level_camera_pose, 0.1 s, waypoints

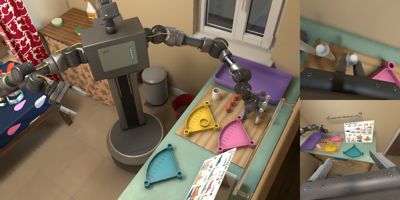R -423 914 818, 82 53 -20, -24 0 -97, 110. L 534 1341 1015, 54 78 -32, -51 0 -86, 18. Base. Camera 1444, -7 75 66, 100 10 0
R394729455582553480476500403110 L633835504554578468449500414018 B500500500

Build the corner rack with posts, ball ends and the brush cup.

R394729454 L633833504553578468448500414000
